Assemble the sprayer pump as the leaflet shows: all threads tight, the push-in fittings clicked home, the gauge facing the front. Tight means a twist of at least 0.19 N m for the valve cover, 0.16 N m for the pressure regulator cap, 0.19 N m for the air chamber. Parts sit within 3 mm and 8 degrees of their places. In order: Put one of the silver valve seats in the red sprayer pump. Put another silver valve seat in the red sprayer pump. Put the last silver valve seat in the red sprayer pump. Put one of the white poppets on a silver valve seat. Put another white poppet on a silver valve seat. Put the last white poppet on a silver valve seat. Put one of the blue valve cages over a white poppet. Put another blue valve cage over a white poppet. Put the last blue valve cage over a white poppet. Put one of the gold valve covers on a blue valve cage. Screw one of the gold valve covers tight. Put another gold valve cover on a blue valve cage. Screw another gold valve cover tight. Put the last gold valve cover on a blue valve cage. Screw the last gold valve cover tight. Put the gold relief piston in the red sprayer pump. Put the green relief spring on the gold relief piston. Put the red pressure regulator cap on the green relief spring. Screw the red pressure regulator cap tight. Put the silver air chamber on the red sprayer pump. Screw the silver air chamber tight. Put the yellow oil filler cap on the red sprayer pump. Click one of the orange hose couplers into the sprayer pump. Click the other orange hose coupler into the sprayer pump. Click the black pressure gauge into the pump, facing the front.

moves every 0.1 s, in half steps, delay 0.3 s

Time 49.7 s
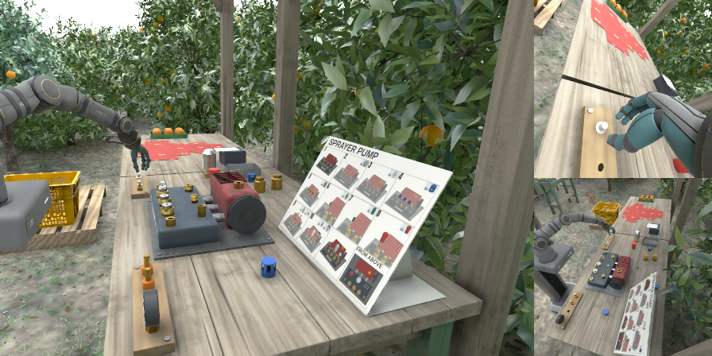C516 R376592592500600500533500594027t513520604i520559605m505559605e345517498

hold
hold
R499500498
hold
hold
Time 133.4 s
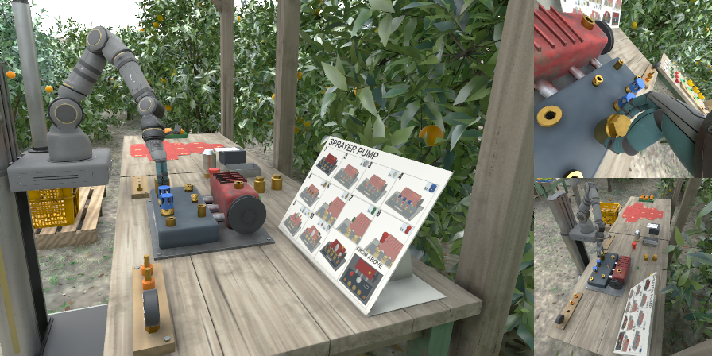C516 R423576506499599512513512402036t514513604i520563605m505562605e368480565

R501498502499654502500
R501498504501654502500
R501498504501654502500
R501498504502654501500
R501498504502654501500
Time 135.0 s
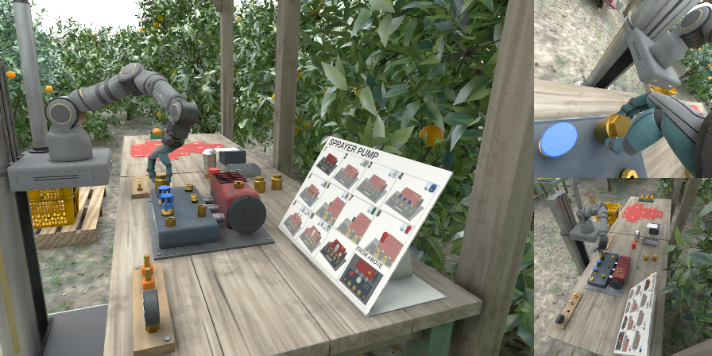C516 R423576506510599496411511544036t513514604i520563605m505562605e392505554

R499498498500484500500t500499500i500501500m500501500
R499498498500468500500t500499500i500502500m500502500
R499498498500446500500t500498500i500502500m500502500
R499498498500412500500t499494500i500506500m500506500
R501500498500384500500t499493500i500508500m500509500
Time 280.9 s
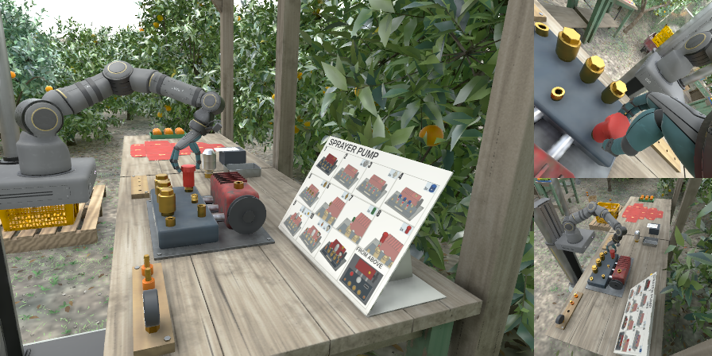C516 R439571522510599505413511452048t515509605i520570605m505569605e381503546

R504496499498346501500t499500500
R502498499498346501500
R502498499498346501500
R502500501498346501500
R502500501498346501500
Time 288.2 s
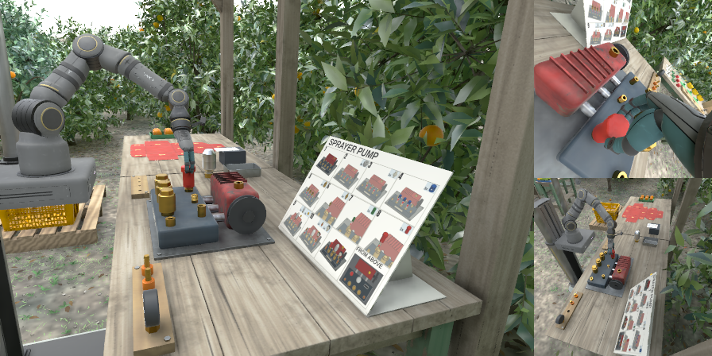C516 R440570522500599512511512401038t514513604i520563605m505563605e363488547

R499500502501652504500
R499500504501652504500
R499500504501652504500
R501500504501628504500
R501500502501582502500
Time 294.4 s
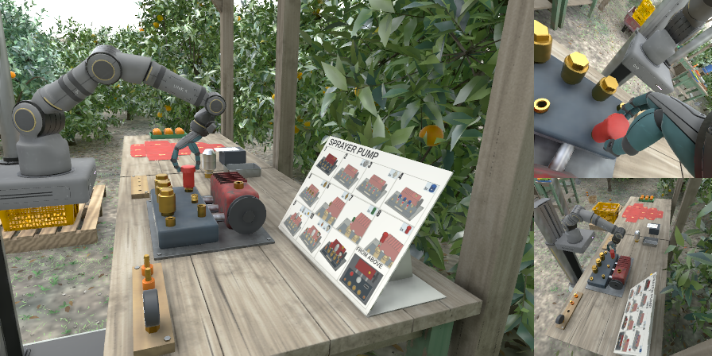C516 R439570522511599501401511493040t513512604i520565605m506565605e390495503

Rt502527493i499488497m499487496
R500500500500510500500t502527493i499487497
R500500500500538500500t502528493i499485497m500485496
R500502500500572500500
R501502502500606500500
R501502502500630500500e475472472
R502502501501644502500
R502500501502650501500
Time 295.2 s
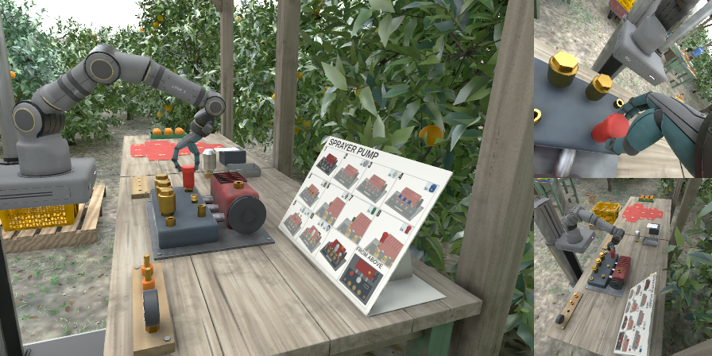C516 R439571522510599496406511532038t512513604i521563605m506564605e390495501

R504500501502652501500
R504500501500652500500t505528492
R504500501500652500500
R504500499500652500500
R503500497502652499500
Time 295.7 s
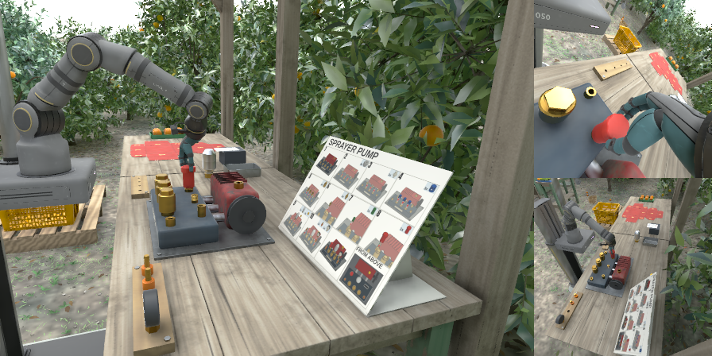C516 R440571523503599490469511594038t512513604i521563605m506563605e380485496

R501500498502650499500
R501500498500646500500
R501502496500640500500
R499502498500624500500
R499502498499608498500
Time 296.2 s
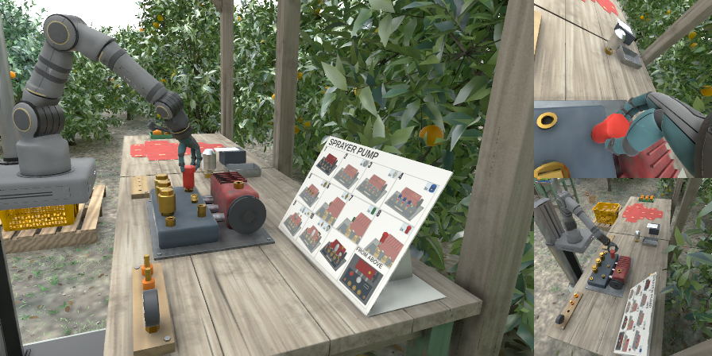C516 R440571522493599492565511575038t513513604i521563605m506563605e366475501

R500502500499594498500
R500502500499588498500
R500502500500586500500
R500500500500588500500
R500500500498592501500
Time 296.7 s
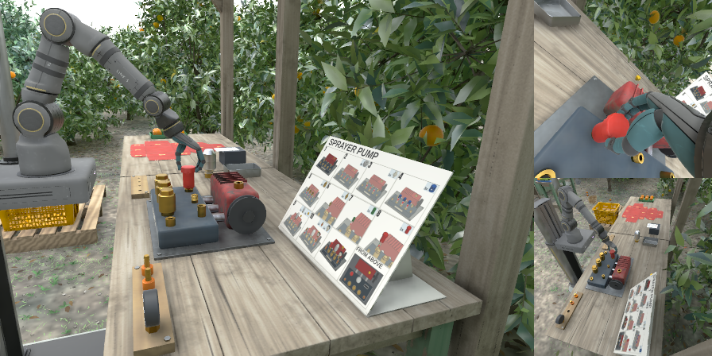C516 R440571522489599499599511508038t513514604i521564605m506564605e359472513

R500500500496610499500e491536623
R500500500496628499500
R500498500496642499500
R500498500496648499500
R498498501496650501500
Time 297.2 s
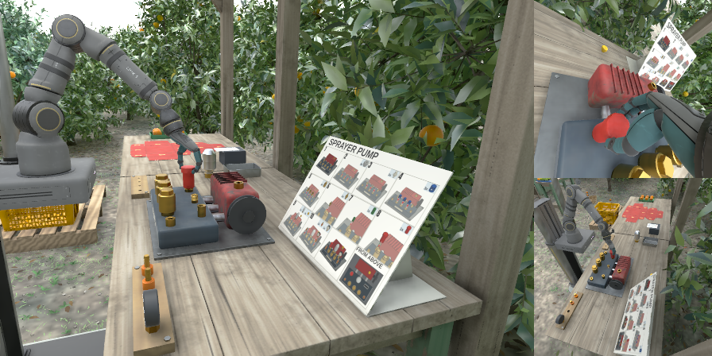C516 R440571522491599508581512443038t513513604i521563605m506564605e357476533

R498500501498650501500
R499500502498650501500t505528492i497486497
R499500502499650502500
R499500502501650502500
R499500502501650502500
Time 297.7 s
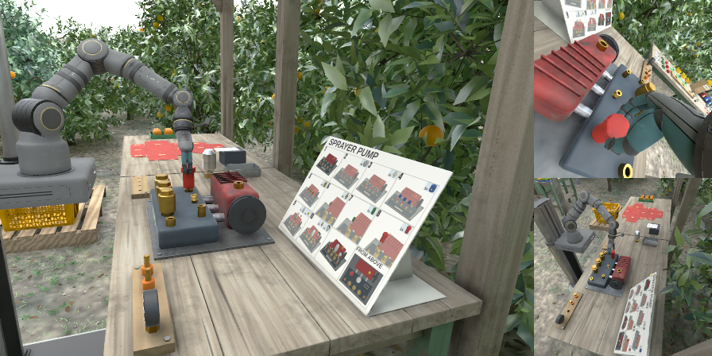C516 R439571522502599511493511401038t513513604i521563605m506563605e366491549

R499500502501650502500
R499500502501640504500
R501500502501600504500
R501500502501556504500
hold
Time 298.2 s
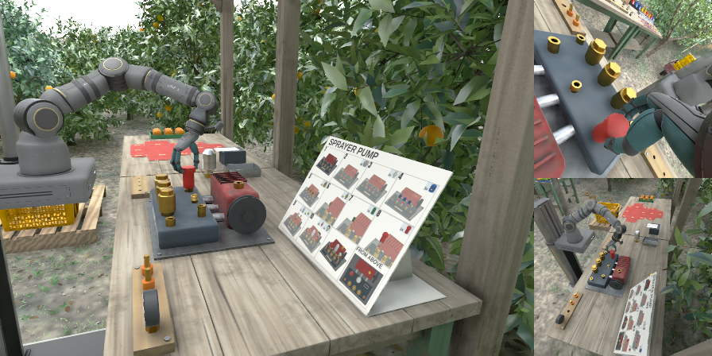C516 R439571522511599504411512455038t514513604i520564605m506563605e381503545

hold
hold
hold
R501500498500496500500t502520496i499490498m500490497
R501500498500492500500t500506499i500497499m500497499
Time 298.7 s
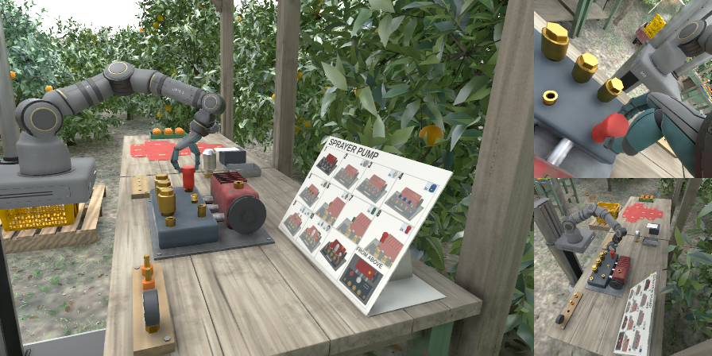C516 R439571522510599502403510478038t515513604i520564605m506563605e384505543

R501500498500490500500t500499500i500501500m500501500
R501500498500484500500t500499500i500501500m500501500
R501500498500468500500t500498500i500502500m500502500
R501500498500444500500t500498500i500502500m500502500
R501500498500412500500t499494500i500506500m500506500e459484532
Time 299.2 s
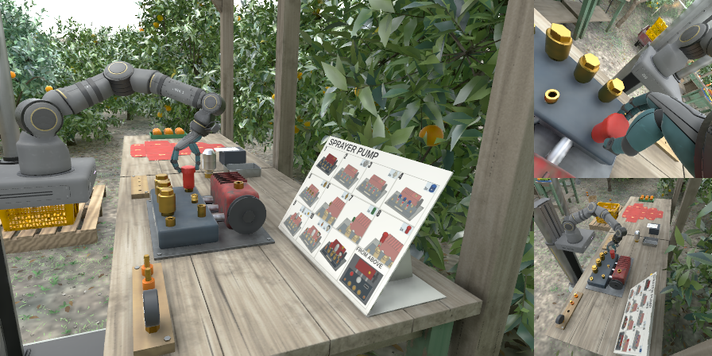C516 R439571522510599503405510472042t515511604i520566605m505565605e384504543

R501498498500382500500t499494500i500507500m500509500
R501498498500362500500t499496500i500505500m500506500
R503498497500354500500t499499500
R503498497498350501500t499500500
R504498499498348501500m500499500
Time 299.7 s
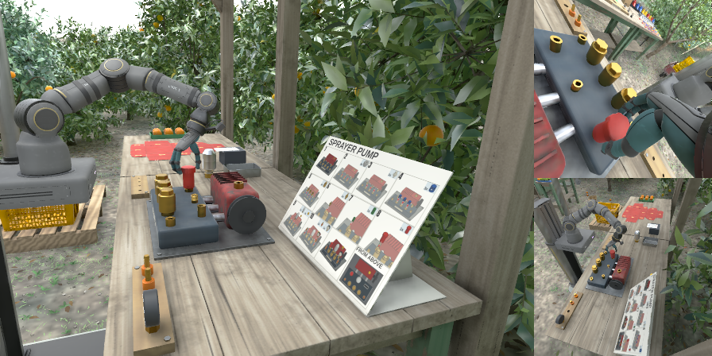C516 R439571522507599508436511424055t514506604i520572605m505573605e376500548

R502498501498348501500
R502500501498348501500
R502500501500348500500
R503502503500350500500
R501502504500360500500
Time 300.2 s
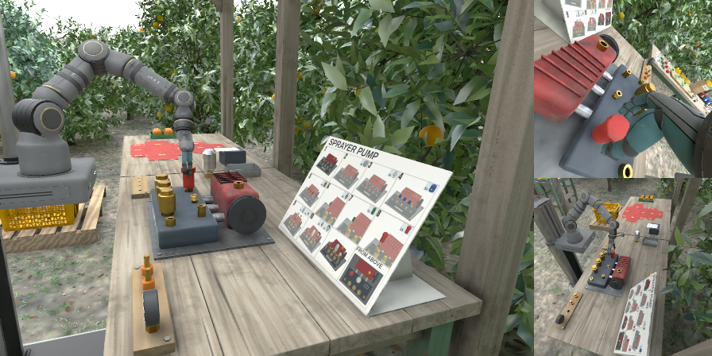C516 R440571522496599510533511406055t513505604i520573605m505573605e361486546

R501500504499370498500
R501498504501382498500
R502496501501396498500
R504492499501408498500
R504492499501416498500
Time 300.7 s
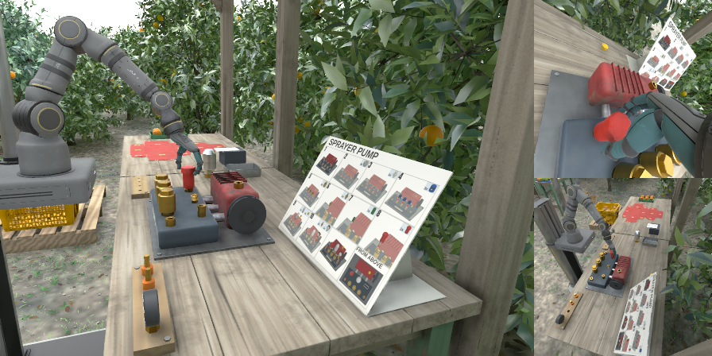C516 R439572522488599503596512473055t513505604i520573605m505573605e358473524

R504494501501410498500
R504496501501400498500
R503496503502388499500
R503496503504374499500e545524444
R501496504504362499500
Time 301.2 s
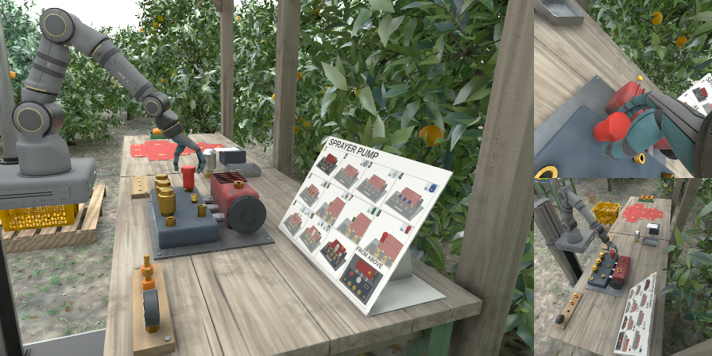C516 R439572522489599495593512535055t513505604i520573605m505573605e361472507

R501498502504352499500
R498498501504350499500
R498500499502348499500
R497500497500350500500
R497502497501350502500
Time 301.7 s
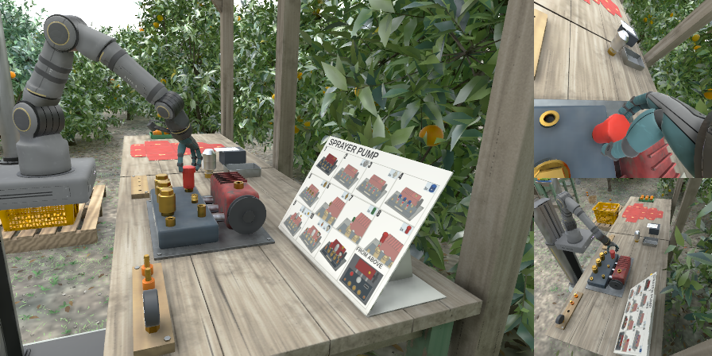C516 R440571523497599489527511596055t513505604i520573605m505573605e372478497

R497500497501350502500
R497500497501350502500
R499500496498350501500
R499500496498350501500
R499500496498360501500
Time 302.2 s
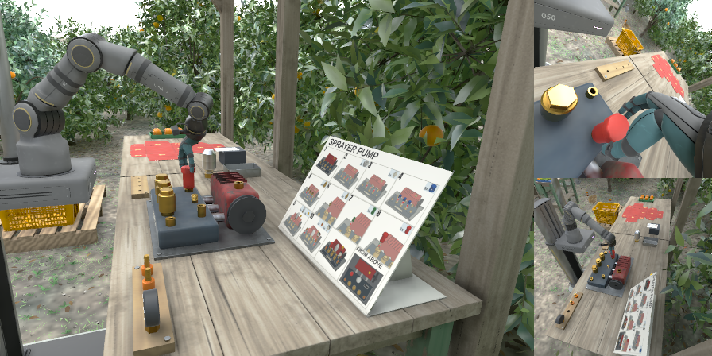C516 R439571523508599493431510571055t513505604i520573605m505573605e386491496

R499498498499400502500
hold
hold
R500500500500492500500
R500500500
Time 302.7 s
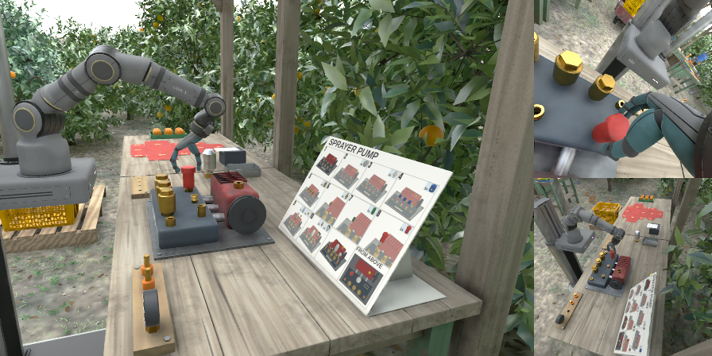C516 R439571522510599500401510497055t513505604i520573605m505573605e391496502

hold
hold
Rt499504500i500496500m500497500
Rt499506500i500495500m500495500
Ri500495500m500495500
Rt500505500i500495500m500495500
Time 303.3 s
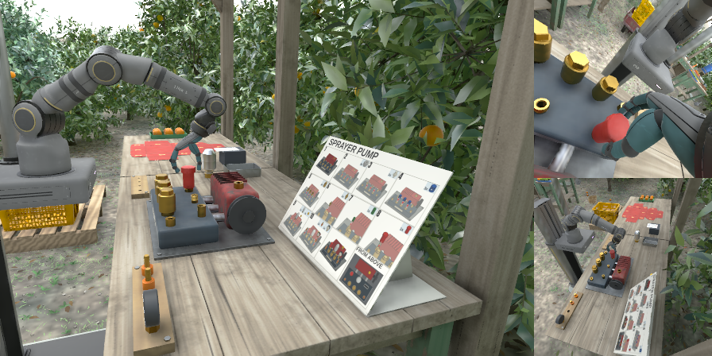C516 R439571522510599501401510493054t513506604i520572605m505572606e391496503

Rt500504500i500495500m500495500
Rt500504500i500495500m500495500
Rt500499500i499500500m500497500
Rt501510499i499495500m500495499
Rt502521496i499491498m500491497
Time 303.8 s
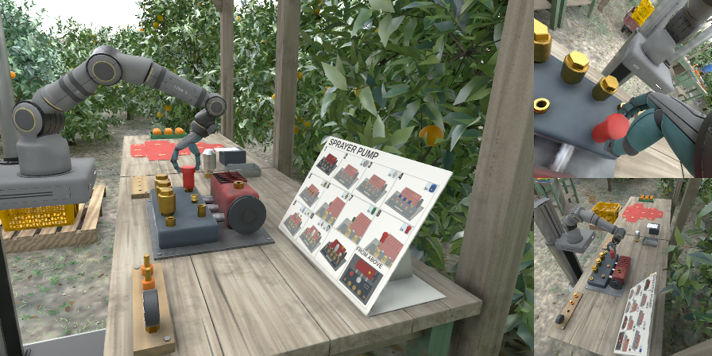C516 R439571522510599501401510494041t512511605i520565605m505565606e391496503

Rt503529493i499486497m500487495
R500500500500508500500t502527493
R500500500500534500500t502528493i499485497m499486496
R500500500500568500500
R500500500499604498500i498486497
R502500501500630500500
R502500501502644499500
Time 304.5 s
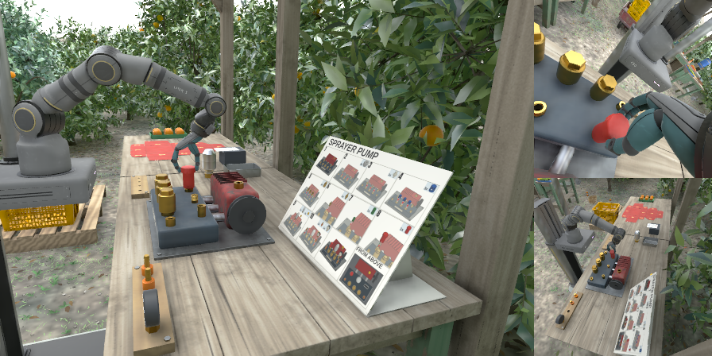C516 R439571522510599499401510508038t512513604i521564605m505564605e391496502

R504498501502650499500
R504498501502652499500
R504498501500652500500
R504500501500654500500t504528492
R504500499500654500500
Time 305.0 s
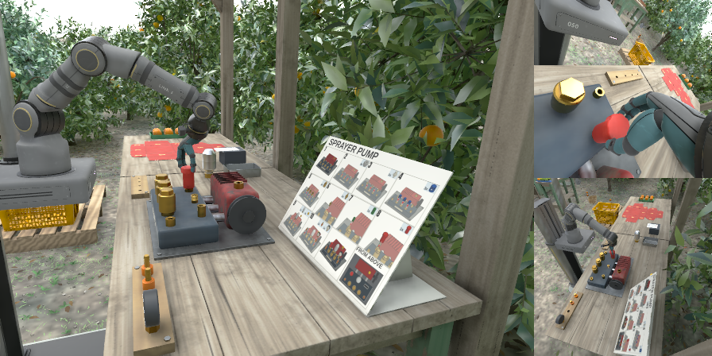C516 R439571523506599491449511585038t512513604i520564605m505563605e383488495

R504498499502654499500
R503498497502652499500
R503500497500648500500
R503500495500642500500
R501500496499624498500
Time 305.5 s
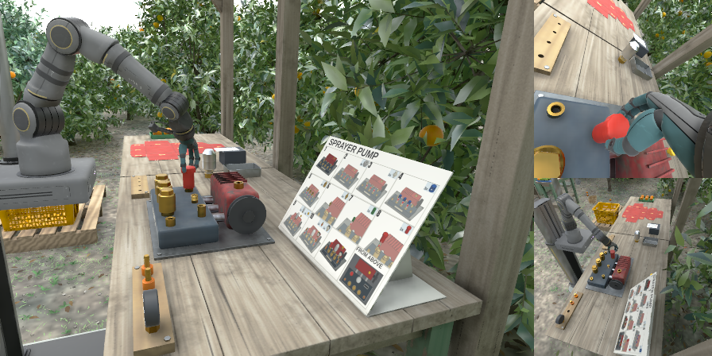C516 R440571523494599491558511581038t511513604i520564605m505564605e369476498

R503498495499602498500
R503498497501566498500t510527493
R503498495499536498500
R503498495t516527493m499484495
Rt518527493
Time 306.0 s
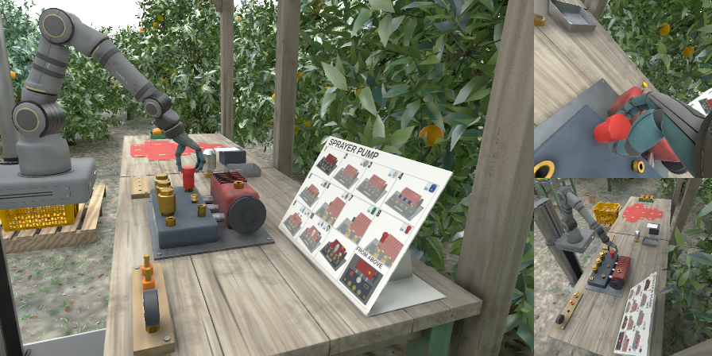C516 R440571523489599498596511525036t503515603i522562605m506565605e360472509

hold
R503498495498504501500t520527492i496487497
hold
Rt521528492
hold
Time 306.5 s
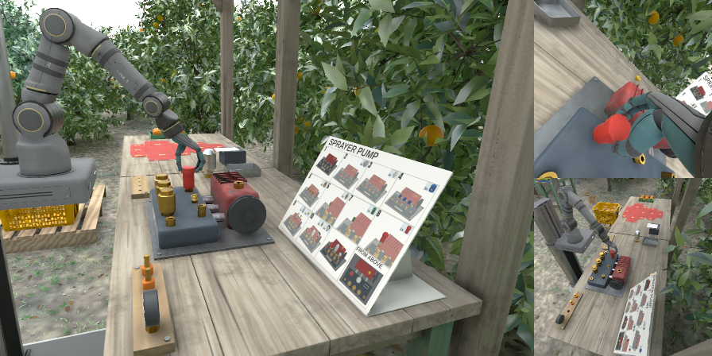C516 R440571523490599498597510520036t503515603i522562605m506565605e360472510

Rt516523495i497489498m499487497
R501500498500502500500t507509499i498496499m499495499
R500500500t499500500i500501500m500501500
Rt499499500i500501500m500501500
Rt500499500i500502500m500502500
Rt501499500i500502500m500502500
R500498500t502495500i500505500m500505500
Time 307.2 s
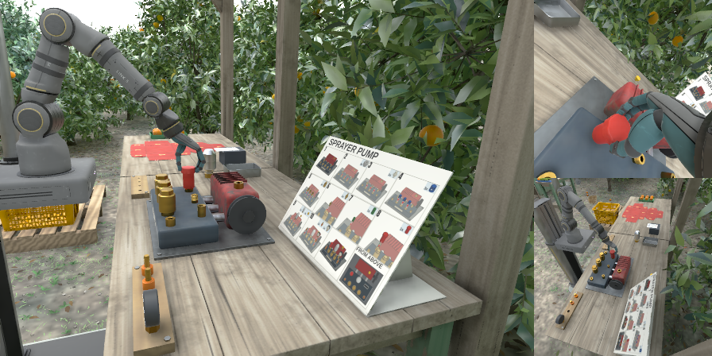C516 R440571523490600498598510520040t503512604i522564605m506566606e360472510

R500480515t506489500i499511500m500510500
R501458533500498500500t507486500i499515500m500514499
R502450568500494500500t506486501i498514501m500515500
R501454601500488500500t504491501i499510500m500509500
R503466628500484500500
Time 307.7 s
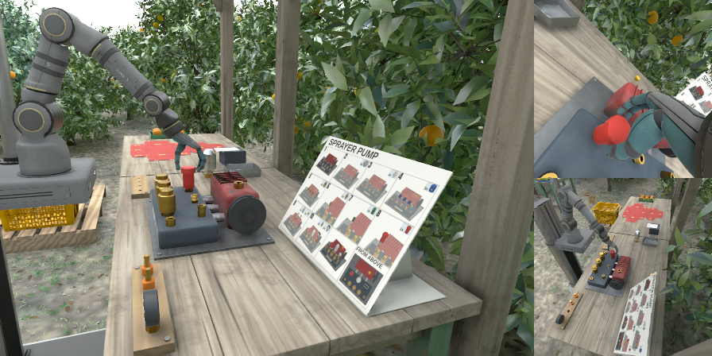C516 R440569525490599498598510519059t508503604i522574605m506575606e358471511

R504478642500478500500
R506488648500476500500t501500500
R505498650500474500500
R503502651500472500500i499500500
R503506651500470500500
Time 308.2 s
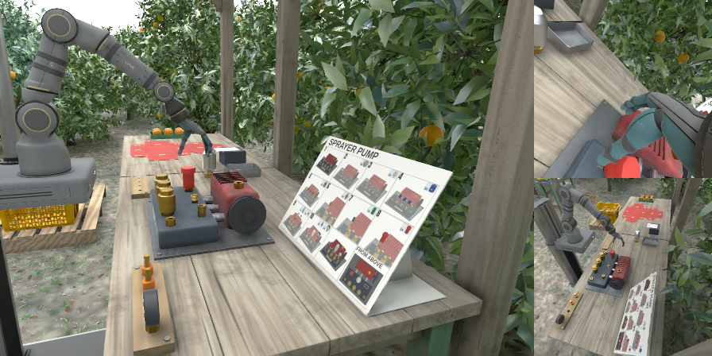C516 R441562548490599497595510530077t512494605i521584605m506584606e358472517

R505508650500470500500
R505510650502468499500
R504512648502470499500
R504512648502470499500
R504514646502472499500
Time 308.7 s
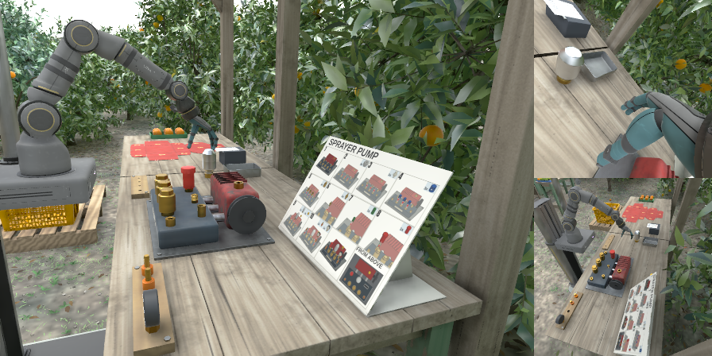C516 R441563578491599494587511548077t512494605i520584605m506584606e366478528

R505514644502476499500
R504514632502484499500
R503512613
R501508579500496500500
hold
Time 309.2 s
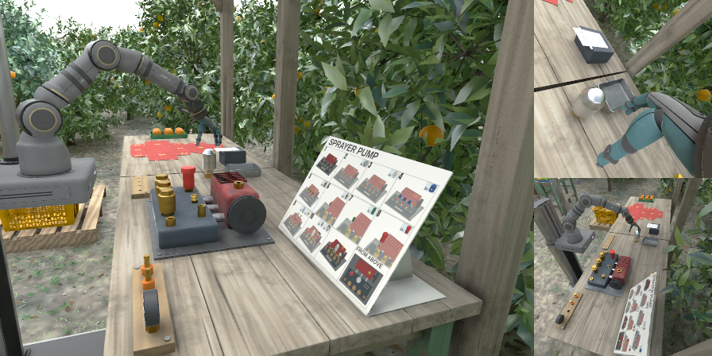C516 R442566608492599493577511563077t512494605i520584605m506584606e374491541

hold
R501500502502500499500
R502498499
hold
R502500499
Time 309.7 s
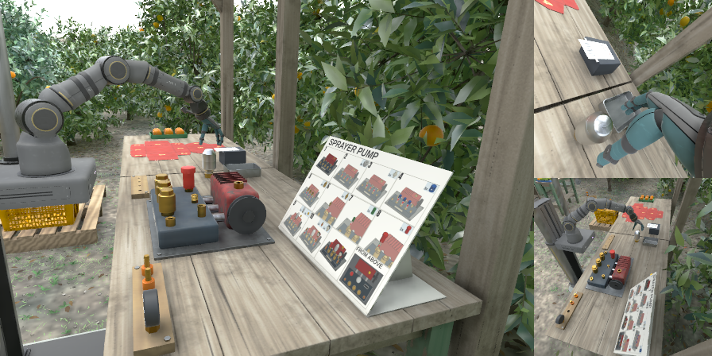C516 R442567618492599493576511564077t512494605i520584605m506584606e376498547

R499522504
R495546512
R492566515
R491574513
R494558508
hold
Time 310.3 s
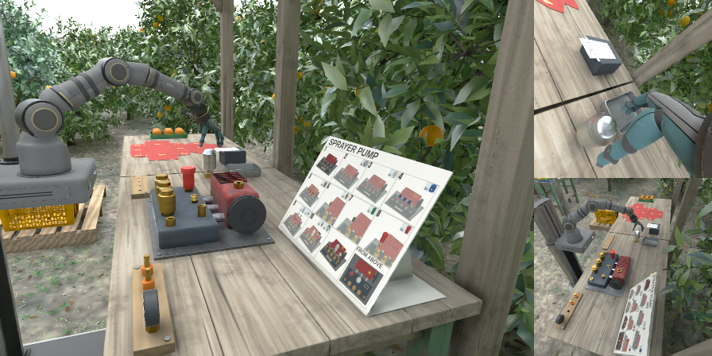C516 R442573619492599493576511564077t512494605i520584605m506584606e376501549

hold
hold
hold
hold
Rt500505500i500495500m499496500
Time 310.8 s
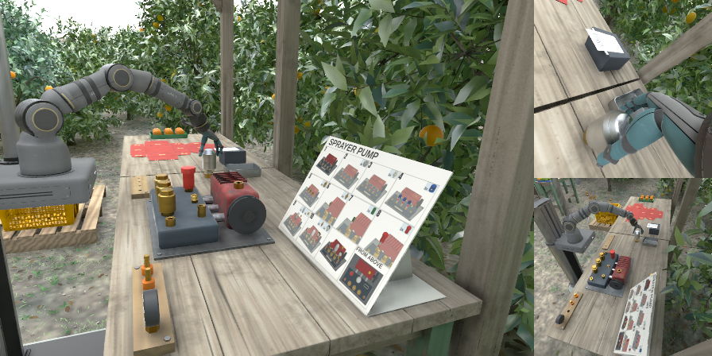C516 R441580621492599493576511564077t512494605i520584605m506584606e377504551

hold
Ri500495500m500496500
Rt500503500i500496500m500496500
Rt500504500i500495500m500495500
Rt500504500
Rt500504500i500495500m500495500
Rt500504500i500495500m500495500
Rt500504500m500495500
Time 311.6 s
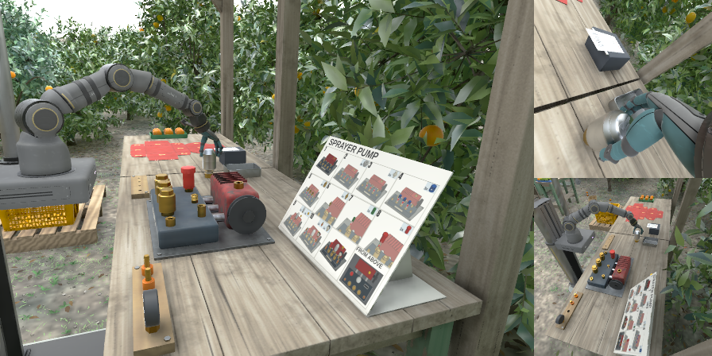C516 R441580621492599493576511564061t513502605i520575605m505577606e377504551

Rt500499500i500495500m500495500
Ri500495500m500495500
Ri501500500m500495500
Ri500501500m500495500
Rt500504500i500498500m500498499
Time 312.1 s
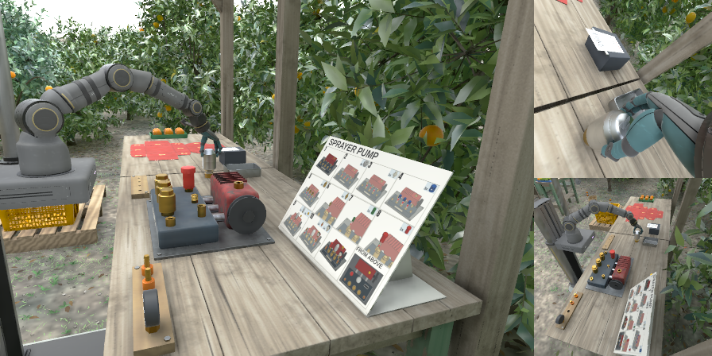C516 R441580621492599493576510564054t513503605i520570605m505571606e377504551

Rt501519499i499491499m500492498
Rt502531496i499484498m500487496
R500484494t502535494i499483497m500484495
R503458487t502536493i499481497m499482495
R507428467
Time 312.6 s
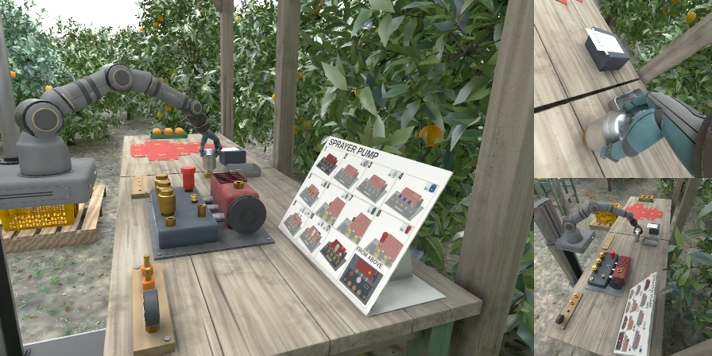C516 R441580621492599493576511564051t513504605i520568605m505568605e377504551

R514406438
R518396410m500482495
R523396390
R522402380
R521410374500502500500
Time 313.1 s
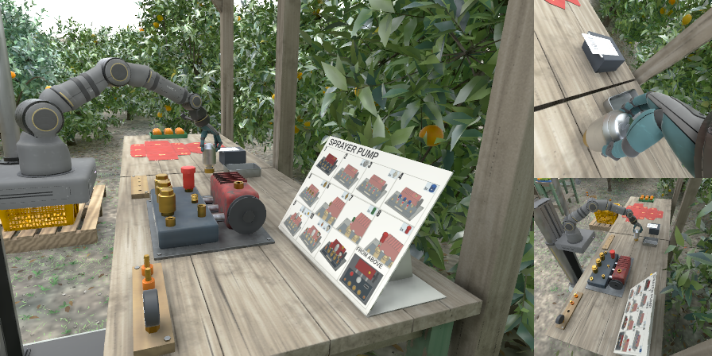C516 R442570615492599493576510564049t512505605i521567605m504567605e375495544

R519416368
R519422366
R517428362501502502500
R516436358t504536492
R513442355
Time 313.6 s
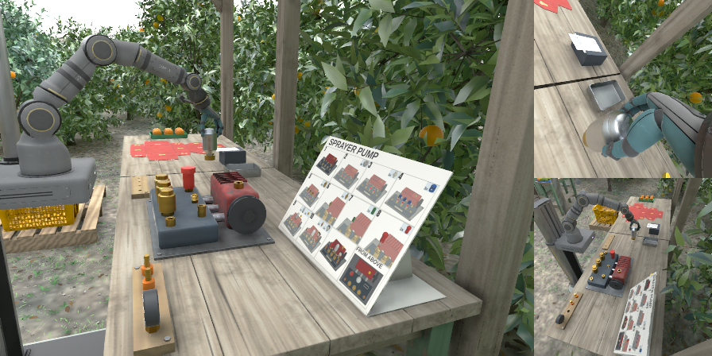C516 R447552591493600494576510564049t512505605i521567606m505567605e371481528

R511448354
R508456352
R508464350
R505472349
R505478347
